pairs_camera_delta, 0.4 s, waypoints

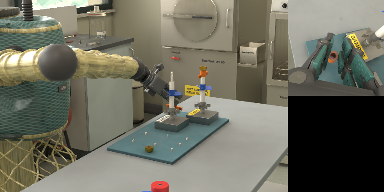R 125 7 1971, 71 50 50, 44 23 -87, 19. Camera 627, -1 -96 -27

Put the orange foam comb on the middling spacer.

position x=-12 y=-49 z=-32 rotation rx=+0.4 ry=+27.4 rz=+7.3 grip=-19
